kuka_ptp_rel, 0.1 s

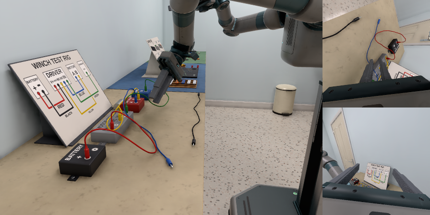R joints 69 58 -51 140 39 -46 -112, 591 -118 1267, 74 66 -7, 63 -73 -26, 128. L joints 105 21 -130 111 70 -93 66, 617 262 923, 32 62 -71, 29 65 70, 21. Torso joints 711. Camera 410 1128 1187, 20 -93 -32, -98 -21 0

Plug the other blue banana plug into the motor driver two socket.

R: PTP_REL {A1 -0.05, A2 0.02, A3 0.01, A4 0.04, A5 -0.05, A6 0.01, A7 0.02}
L: PTP_REL {A1 -0.67, A2 3.46, A3 0.61, A4 -1.87, A5 2.54, A6 -0.65, A7 -11.10}
